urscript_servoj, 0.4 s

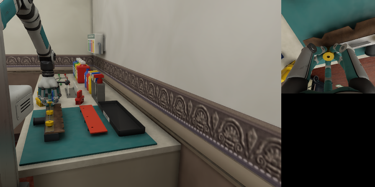R joints 3 55 76 0 49 -123, 703 -29 69, 0 0 -100, -50 87 0, 24, tips 0 -19 146, 19 -6 145, 13 16 146, -12 16 146, -19 -7 146. Torso joints 739. Camera -502 -308 411, 96 -17 -23, -17 -99 3
servoj([0.0466, 0.9531, 1.3335, 0.0038, 0.8509, -2.1440])
rq_move(217)
set_thumb([0.000, -0.019, 0.146])
set_index([0.019, -0.006, 0.145])
set_middle([0.013, 0.016, 0.146])
set_ring([-0.012, 0.016, 0.146])
set_little([-0.019, -0.007, 0.146])
set_torso([0.739])

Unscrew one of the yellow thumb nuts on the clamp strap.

servoj([0.0456, 0.9537, 1.3292, 0.0032, 0.8593, -2.8998])
rq_move(236)
set_thumb([0.000, -0.020, 0.146])
set_index([0.020, -0.005, 0.146])
set_middle([0.012, 0.017, 0.146])
